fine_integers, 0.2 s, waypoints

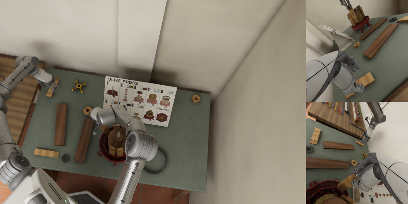R 533 158 234, 12 -21 -97, 17 97 -19, 5, tips 16 37 134, 26 58 135, 6 58 136, -11 47 60. L 567 604 70, 0 -1 -100, -33 94 -1, 48, tips 13 -19 134, 26 -83 135, 6 -83 136, -11 -44 71. Base. Camera 110 -270 1769, 41 16 -90, 56 -82 11
53337,15751,23373,2326,29769,-3031,497,1635,3711,13401,2602,5840,13521,639,5816,13585,-1062,4668,6031,56683,60372,6971,5207,-30929,98,4763,1339,-1899,13407,2580,-8260,13529,637,-8302,13551,-1056,-4378,7100,0,0,0

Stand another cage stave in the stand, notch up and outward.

53345,15667,23341,2327,29762,-3026,0,1234,5356,12805,2353,5012,13244,615,5070,13137,-1061,4674,6031,56666,60363,6889,5208,-30930,97,4753,1303,-1848,13427,2582,-8247,13527,634,-8301,13555,-1058,-4377,7108,-3,1,1
